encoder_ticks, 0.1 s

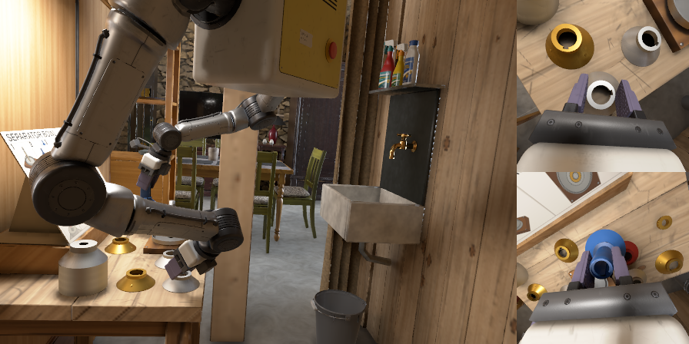R joints 54 34 -87 94 41 -59 -131, 534 -129 172, 37 14 -92, 36 -93 0, 30. L joints 21 21 -113 102 -31 -92 -66, 189 50 43, 72 0 -70, 1 -100 0, 45. Torso joints 581. Base. Camera -402 655 404, 54 -83 -14, -83 -55 7
2664,2438,1057,3118,2510,1378,556,30,2285,2287,763,3204,1695,998,1299,45,581,0,0,2048

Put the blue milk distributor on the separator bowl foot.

2657,2469,1072,3254,2467,1268,686,0,2285,2287,763,3204,1694,998,1299,36,581,0,0,2048
